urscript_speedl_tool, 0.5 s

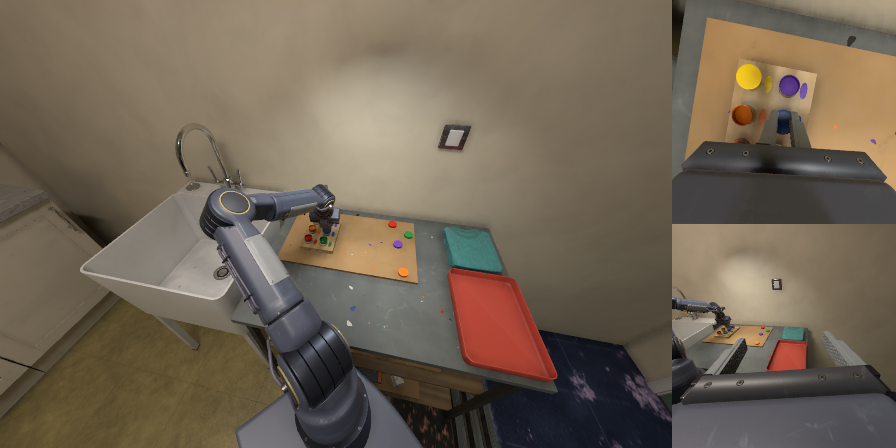R 463 281 -117, 1 10 99, 100 -5 -1, 110. L -37 632 677, 4 91 40, 99 0 -10, 16. Base. Head 56 43. Camera 1507, 0 68 73, 100 0 0

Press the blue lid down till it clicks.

speedl(in_tool([0.000, 0.000, -0.005, 0.00, 0.00, 0.00]), a=5) # right
rq_move(0) # right
speedl(in_tool([-0.016, 0.000, 0.024, 0.00, 0.00, 0.00]), a=5) # left
rq_move(217) # left
set_base([0.000, 0.000, 0.000])
set_head([0.00, 0.00])
